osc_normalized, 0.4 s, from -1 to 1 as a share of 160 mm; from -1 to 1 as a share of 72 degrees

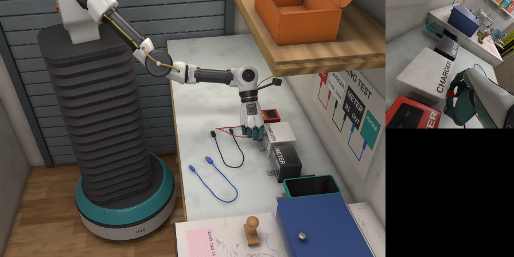R 421 -662 33, 11 -5 -99, -38 -92 0, 2, tips 16 34 105, 19 58 107, 7 43 69, -9 40 61, -21 40 55. Base. Camera -154 -1511 907, 28 72 -63, 92 -39 -4

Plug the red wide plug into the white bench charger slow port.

[0.049, -0.011, 0.008, 0.000, 0.000, -0.075, 1.00, 0.000, 0.000, 0.000, 0.006, -0.004, -0.002, 0.000, 0.000, -0.023, 0.001, -0.001, -0.025, -0.001, 0.008, -0.012, -0.001, 0.001, -0.001]
